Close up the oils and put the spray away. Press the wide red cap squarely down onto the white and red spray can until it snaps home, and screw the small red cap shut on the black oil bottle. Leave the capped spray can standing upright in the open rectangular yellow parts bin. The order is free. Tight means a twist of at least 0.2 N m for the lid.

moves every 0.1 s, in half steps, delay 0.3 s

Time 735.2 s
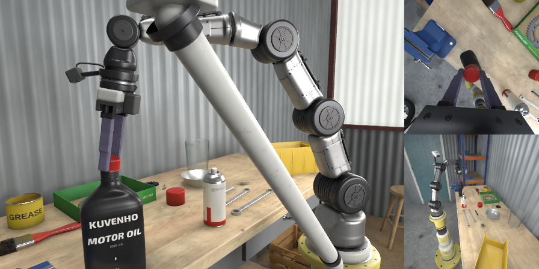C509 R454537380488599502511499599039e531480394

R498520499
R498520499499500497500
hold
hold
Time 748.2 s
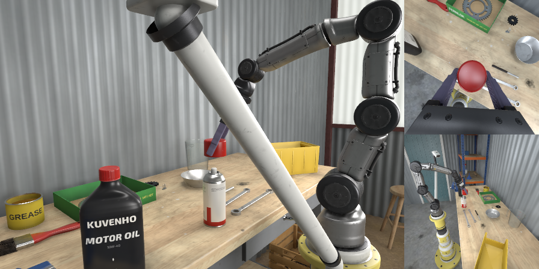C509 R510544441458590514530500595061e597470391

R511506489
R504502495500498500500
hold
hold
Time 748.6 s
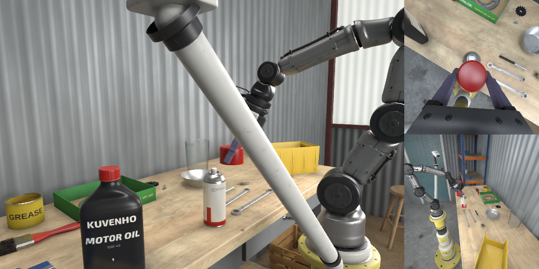C509 R518547434458590512529500596061e604472388

hold
R486500503
R471502508
R462506513
R458506513
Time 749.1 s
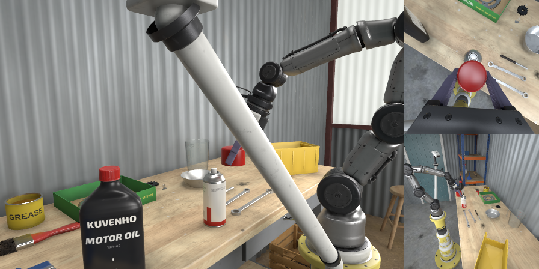C509 R518547433458590512528500596061e603472388

R461510512
R468518511
R478526506
R488530504502500501490
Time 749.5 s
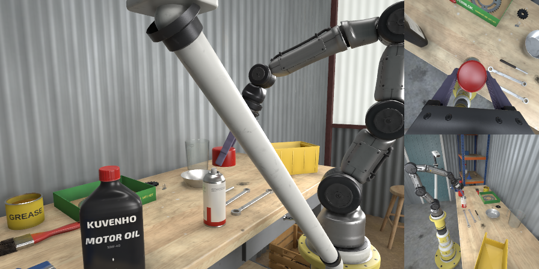C509 R510549436458590512528500596061e595470395

R496532500
R500532500
R500530500
R500528500
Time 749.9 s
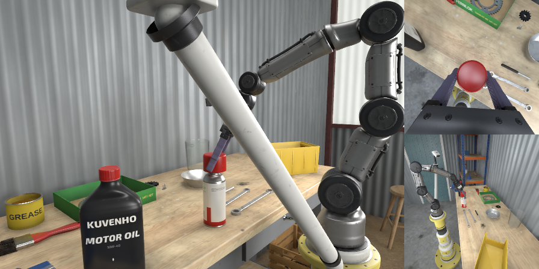C509 R506553437458590512528500596062e591469397

R501524498
R502528501
R502534501499500497500
R503536499
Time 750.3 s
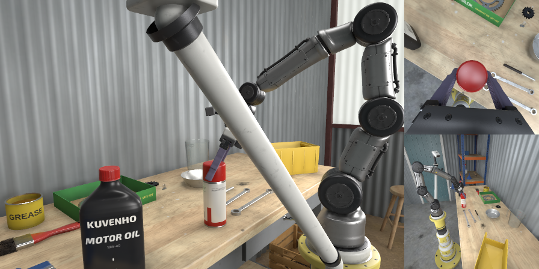C509 R505559437457590513528499596064e589469398

R503530497
hold
hold
R503520497
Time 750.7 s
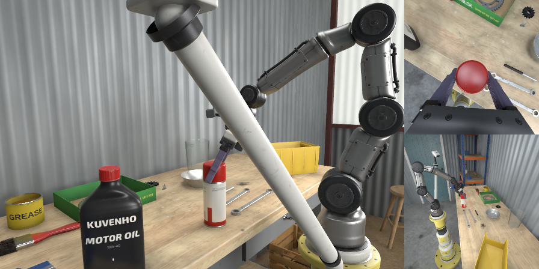C509 R505560438456589513528500596064e588469398

R503508497
R503486497
R503462497
R497440501
R499440502
R499450502
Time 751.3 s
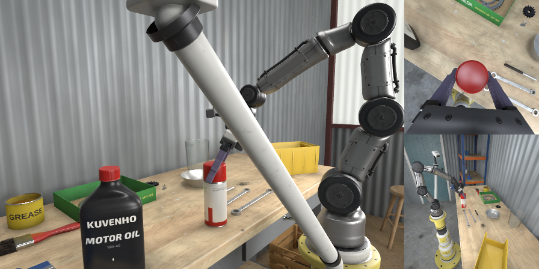C509 R506559437458590512528500596064e590469398

R500468500
R501484498
hold
hold
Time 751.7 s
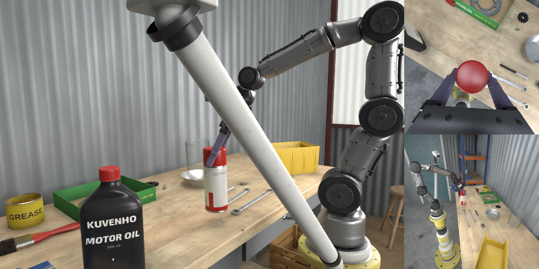C509 R506547437458590512528500596064e593469396

hold
R502488505500502500500
R506474511500506500500
R516456526500510500500
R527444545500512500500
